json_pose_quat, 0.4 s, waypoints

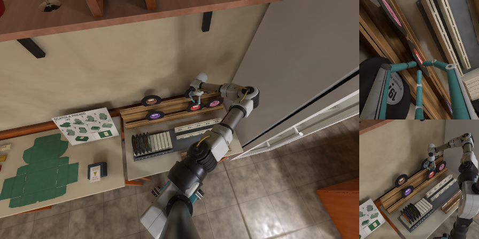R 352 -659 208, 0 0 -100, 10 100 0, 20, tips 0 -15 200, 15 9 199, -15 9 199. Base. Head -49 64. Camera 13 -60 1270, 29 -32 -90, -75 -66 0
{"arm": {"position": [0.352, -0.659, 0.208], "rotation": [0.001, -0.048, -0.999, 0.000], "gripper": 0.020, "thumb": [0.000, -0.015, 0.200], "index": [0.015, 0.009, 0.199], "middle": [-0.015, 0.009, 0.199]}, "base": [0.000, 0.000, 0.000], "head": [-0.850, 1.121]}

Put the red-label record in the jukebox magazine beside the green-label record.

{"arm": {"position": [0.352, -0.659, 0.192], "rotation": [0.001, -0.048, -0.999, 0.001], "gripper": 0.006, "thumb": [0.000, -0.007, 0.200], "index": [0.008, 0.005, 0.199], "middle": [-0.009, 0.005, 0.199]}, "head": [-0.848, 1.121]}
